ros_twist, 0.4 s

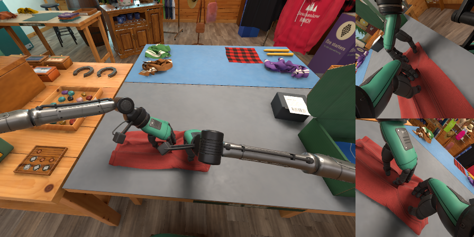R 415 1 32, -1 5 -100, 98 18 0, 33, tips 14 23 124, 21 71 126, 4 71 125, -13 72 122, -28 73 110. L 435 102 18, 0 0 -100, 0 100 0, 21, tips 14 -29 125, 21 -66 126, 4 -65 126, -12 -65 122, -28 -67 109. Base. Head 6 40. Camera 134 8 506, 68 7 -73, 10 -100 -1

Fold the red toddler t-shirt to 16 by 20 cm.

right_twist: {linear: {x: 0.007, y: 0.002, z: 0.081}, angular: {x: -0.04, y: -0.02, z: 0.16}}
right_gripper: {position: 0.035}
right_thumb: {thumb_x: 0.000, thumb_y: 0.000, thumb_z: 0.000}
right_index: {index_x: 0.000, index_y: 0.000, index_z: 0.000}
right_middle: {middle_x: 0.000, middle_y: 0.000, middle_z: 0.000}
right_ring: {ring_x: 0.000, ring_y: 0.000, ring_z: 0.000}
right_little: {little_x: 0.000, little_y: 0.000, little_z: 0.000}
left_twist: {linear: {x: -0.005, y: 0.010, z: 0.055}, angular: {x: 0.00, y: 0.00, z: 0.00}}
left_gripper: {position: 0.037}
left_thumb: {thumb_x: 0.002, thumb_y: 0.005, thumb_z: -0.002}
left_index: {index_x: 0.000, index_y: 0.000, index_z: -0.001}
left_middle: {middle_x: 0.000, middle_y: -0.001, middle_z: -0.002}
left_ring: {ring_x: 0.000, ring_y: -0.006, ring_z: 0.000}
left_little: {little_x: 0.000, little_y: -0.006, little_z: 0.000}
cmd_vel: {linear: {x: 0.000, y: 0.000}, angular: {z: 0.000}}
head: {pan: 0.00, tilt: 0.00}
